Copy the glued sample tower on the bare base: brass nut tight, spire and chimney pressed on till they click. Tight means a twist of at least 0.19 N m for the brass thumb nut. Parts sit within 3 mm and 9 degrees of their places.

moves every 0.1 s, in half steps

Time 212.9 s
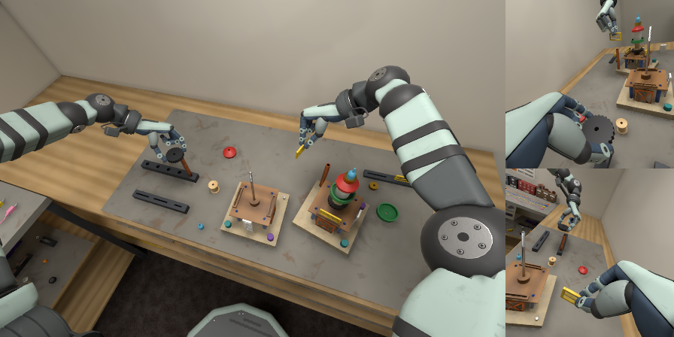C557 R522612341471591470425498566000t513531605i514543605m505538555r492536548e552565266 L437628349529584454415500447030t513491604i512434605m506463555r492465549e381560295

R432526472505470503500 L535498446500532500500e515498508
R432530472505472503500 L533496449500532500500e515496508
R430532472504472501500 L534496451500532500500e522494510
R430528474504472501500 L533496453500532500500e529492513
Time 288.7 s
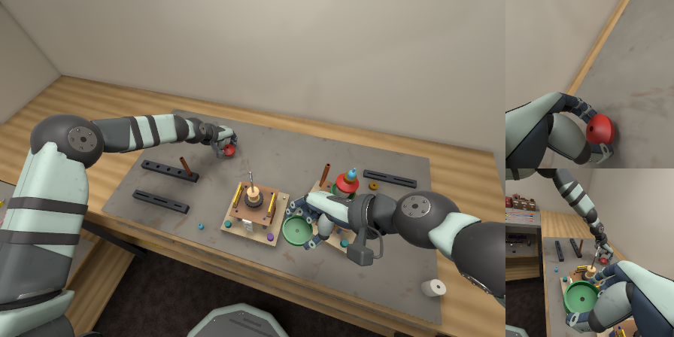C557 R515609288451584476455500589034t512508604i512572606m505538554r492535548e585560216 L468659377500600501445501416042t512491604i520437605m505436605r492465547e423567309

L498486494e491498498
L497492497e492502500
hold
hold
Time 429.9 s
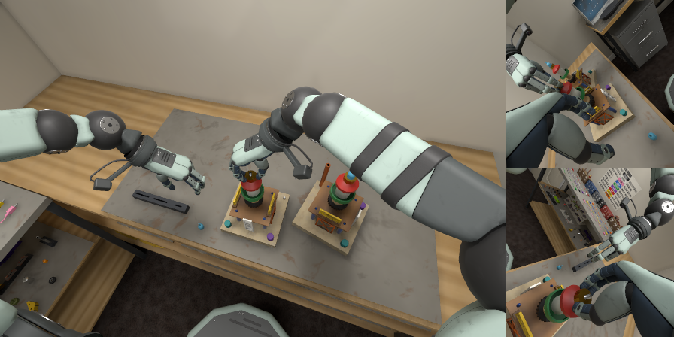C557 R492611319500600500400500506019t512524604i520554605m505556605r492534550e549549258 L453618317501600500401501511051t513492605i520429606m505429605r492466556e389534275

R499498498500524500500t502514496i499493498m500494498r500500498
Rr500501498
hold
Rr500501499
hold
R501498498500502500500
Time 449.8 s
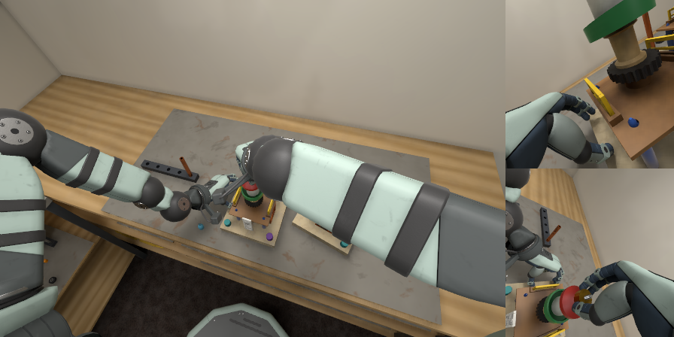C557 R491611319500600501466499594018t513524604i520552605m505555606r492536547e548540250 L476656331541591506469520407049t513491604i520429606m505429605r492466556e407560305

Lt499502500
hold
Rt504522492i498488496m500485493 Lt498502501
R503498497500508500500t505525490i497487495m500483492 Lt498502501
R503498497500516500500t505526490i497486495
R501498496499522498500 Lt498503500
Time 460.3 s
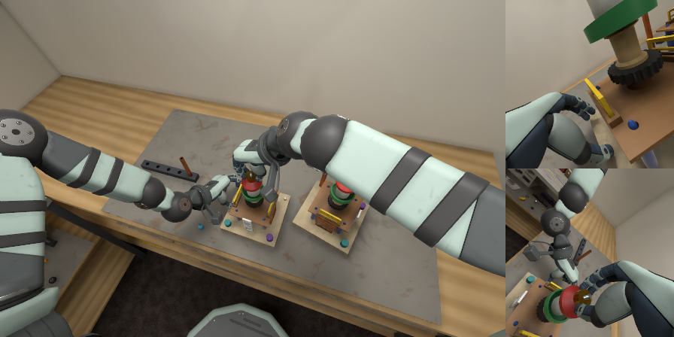C557 R492611319499600499418500557018t509523604i520553605m505555605r492536546e555547252 L476656331541591507470521407050t512492604i520429606m505429605r492466556e407561305

hold
hold
R500498500500508500500
R500498500500514500500 Lt497502500
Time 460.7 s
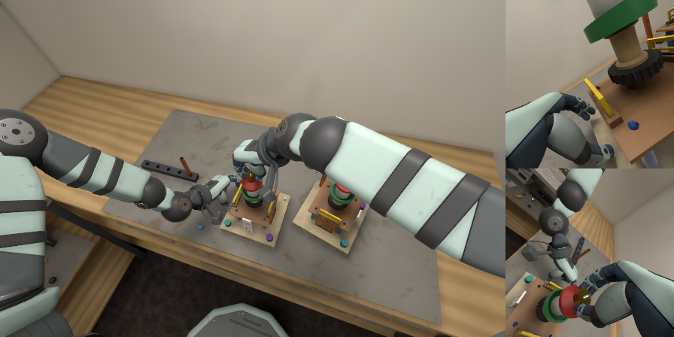C557 R492611319499600500420500560018t510523604i520553605m505555605r492536546e555547252 L476656331541591507470521407050t512492604i520429606m505429605r492466556e407561305

R500498500500522500500t513524491 Lt497502501
R500498500500526500500
R499500498500528500500
R502500499500528500500
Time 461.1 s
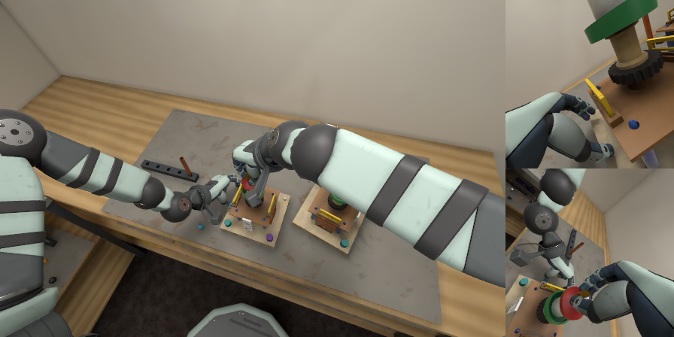C557 R491611319499600500432499573007t523532602i519550604m505554605r492536546e554545251 L476656331542591507470521407049t513491605i520429606m505429605r492466556e407560305

R507500502500524500500t498518493m500487494
R511498501499518498500t492511496i499490496m500488495
R512498499499512498500t491505499i499491497 Lt495503499
R512498499500506500500t492506498i499491497m499489496
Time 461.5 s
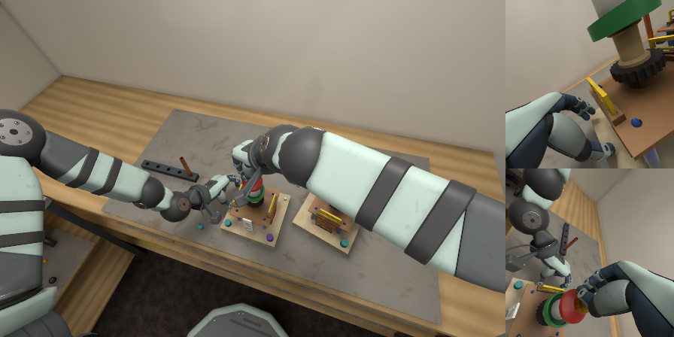C557 R490611319499600500440500580000t524541599i519546603m505552604r492536546e553544251 L476656331542591507470521407049t514491605i520429606m505429605r492466556e407560305

Rt492507497i498491497 Lt494504499
Rt493508497i498491497m499488495
Ri498490497m500488495 Lt493504499
hold
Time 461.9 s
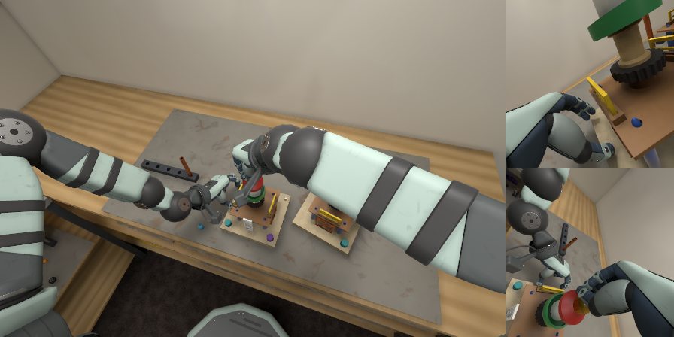C557 R491611319499600500440499580000t523542599i519544604m505550604r492536546e553544251 L476656331542591507470521407050t514492604i520429606m505429605r492466556e407560305

Rt493509496i498490496m500488495
hold
Lt492503500
Rt493510495i499489495m499487494
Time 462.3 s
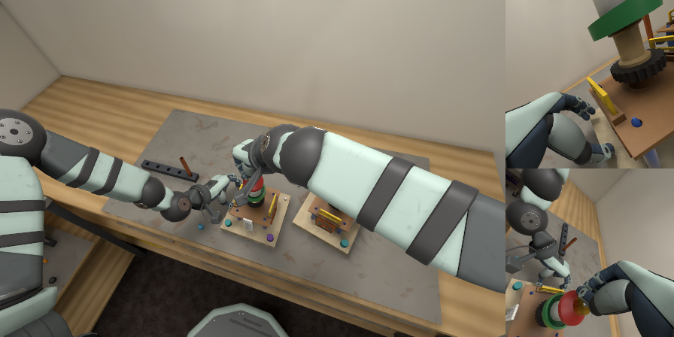C557 R490610319499600500440499580000t522542600i518544604m505549605r492536546e553544251 L476656331542591506470521407050t514492604i520429606m505429605r492466556e408560305

R512502497t496508496i499490496m500488495r500500501
R507502496t495501500i500496498m500493497r500499504 Lt491503500
R503500495t493490504i500505501m501500500r500498506
R500500494t490486505i501508501m500503500r500499506
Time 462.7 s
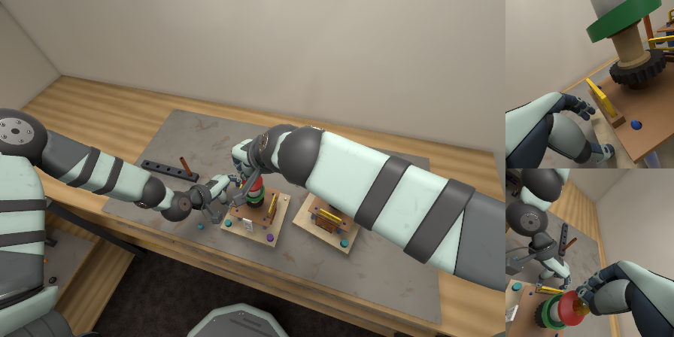C557 R490610319499600500441499580000t523541600i519546605m505550606r492535551e552544251 L476656331542591506470520407051t513492605i520429606m505429605r492466556e408560305

R500500492t489484505i501506501m500502500r500499505
R500502492t488478504i501507500m500505499
R500504494t487480503i500502500m500501500r500499502 Lt492503499
R502506493t487477502i500505500m500504500
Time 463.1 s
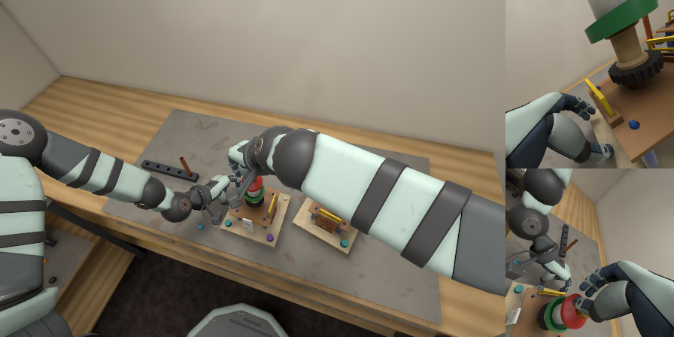C557 R489610318499600500441500581016t514525604i520553605m505554605r492534555e551543251 L477656331542591507470521407050t512492605i520429606m505429605r492466556e408561305

Rt488483501i500502500m500501500
R503502497t493487499i500505500m500505500
Rt503498500i500507500m500507500
R499502496t506500500i500510500m500510500 Lt494503499
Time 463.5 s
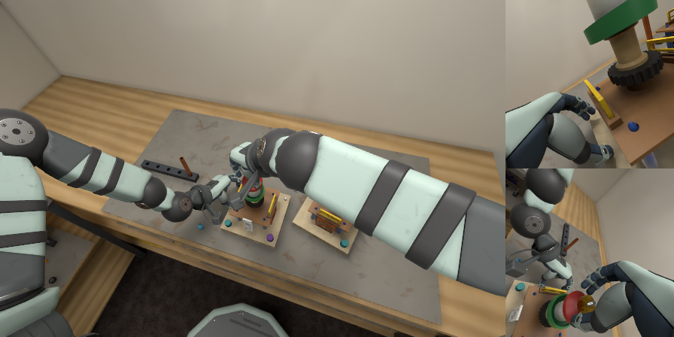C557 R489611318499600500441500581035t507511604i520559605m505560605r492534555e552543251 L477656331542591507470521407050t511492604i520429606m505429605r492466556e408560305

Rt507499500i500511500m500511500
R499500498 Lt494503499
Rm500504500
hold
Lt495503500
R500498500
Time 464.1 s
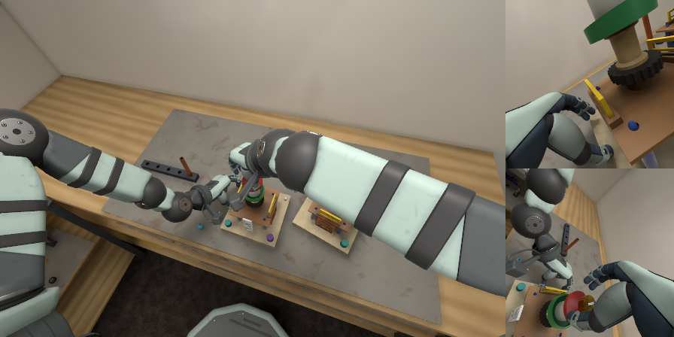C557 R489611318499600500441500580046t513510604i520569605m505569605r492534555e552543251 L477656331542591507470521407050t512492604i520429606m505429605r492466556e408561305

R507498502 L496510499t495502500
R512498505t500503500i500497500m500497500
R512500507t500507500
R510500506t500502500i500499500m500499500
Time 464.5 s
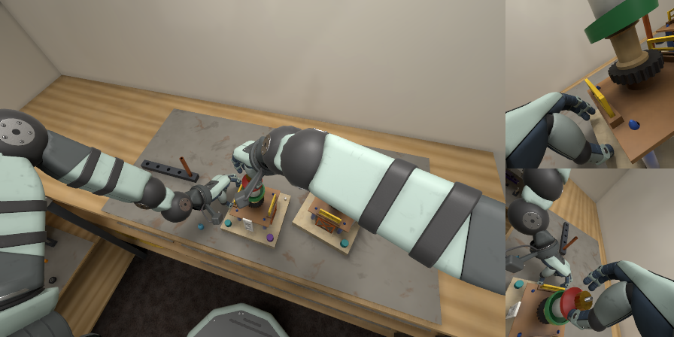C557 R491611319499600500441500580040t513514604i520566605m505566605r492534555e553544250 L477656331542591507470521407050t513492604i520429606m505429605r492466556e407561305

R507498502t500502500i500497500m500497500
R504498501t500505500i500496500m500497500
Rt499500500i500499500m500499500 L498510499
Rt500502500i500499500m500498500
Rt500498500m500499500
Rt500499500
hold
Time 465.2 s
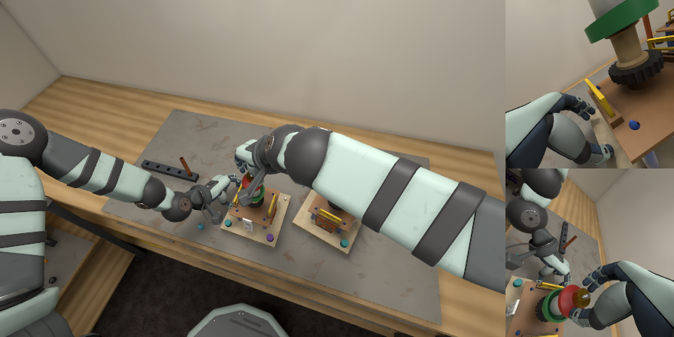C557 R492611319499600500441500580036t512515604i520564605m505564605r492534555e553544250 L477656331542591506470520407050t513492604i520429606m505429605r492466556e407561305

Rm500501500
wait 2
R498502499t500503500i500497500m500497500
Rt500505500i500495500m500495500
Ri500495500m500495500
Rt500504500i500495500m500495500
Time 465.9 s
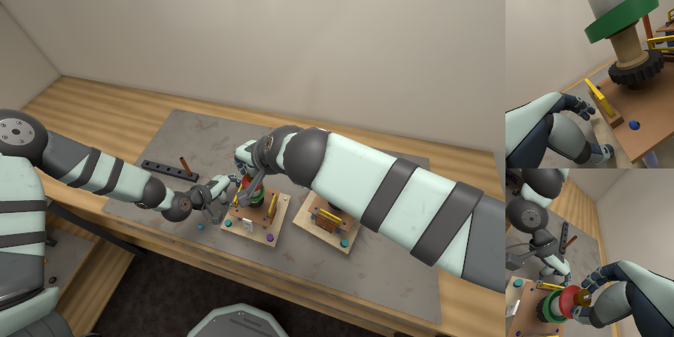C557 R492611319499600500441500580027t513519604i520559605m505559605r492534555e553544250 L477656331542591506470520407050t513492604i520429606m505429605r492466556e407561305

Rt500504500i500495500m500495500 Lt495502500
Rt500504500i500495500m500495500
Rt500499500i500495500m500495500
Ri500495500m500499500
Rt500506499i500498499m500497499
Rt502520494i499493497m500492496r500500498
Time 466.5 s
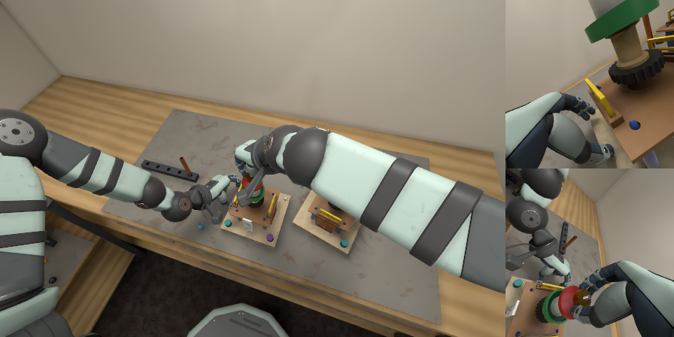C557 R492611319499600500441500580021t513520605i520553605m505555605r492534555e553544250 L476656331542591506470520407050t513492604i520429606m505429605r492466556e407561305

Rt502525492i498490496m499489495
Ri498489496r500500497
Rm499489495
Rr500500498
Rr500500498
hold
Rr500500498
Lt494502499
Rr500500498
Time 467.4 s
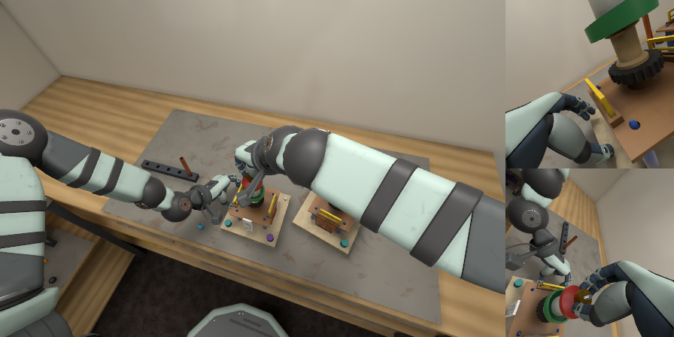C557 R492611319499600500441500580018t513522604i520553605m504554605r492534550e553544250 L476656331542591506470520407050t513492604i520429606m505429605r492466556e407561305

R502498499500502500500t501523492i498489496m500488495r500501498
R502500501500508500500t502526490i498487495m500487494 Lt494502500
R502500501500514500500t502529488i498486495m500485494
R502500501500520500500t503531487i498485494m500485493r500501499
